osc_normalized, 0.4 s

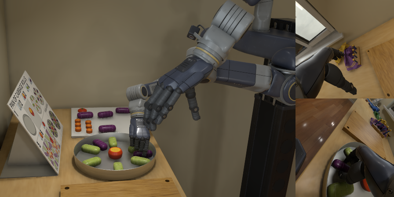R 406 -129 22, 0 0 -100, 25 97 0, 12, tips 15 28 124, 15 65 125, 6 45 63, -10 42 56, -22 42 51. L 580 380 387, 0 0 -100, -100 0 0, 96, tips 15 12 123, 21 -106 124, 4 -106 125, -13 -107 122, -28 -104 102. Base. Camera 946 1009 675, -41 -85 -32, -91 42 5

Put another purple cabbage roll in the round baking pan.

[0.005, -0.001, 0.006, 0.000, 0.000, 0.000, 0.78, -0.002, -0.059, 0.014, -0.008, 0.065, 0.017, 0.000, 0.000, 0.000, 0.000, 0.000, 0.000, 0.000, 0.000, 0.000, 0.000, 0.000, 0.000, 0.000, 0.000, 0.000, -1.00, 0.000, 0.000, 0.000, 0.000, 0.000, 0.000, 0.000, 0.000, 0.000, 0.000, 0.000, 0.000, 0.000, 0.000, 0.000, 0.000, 0.000, 0.000]
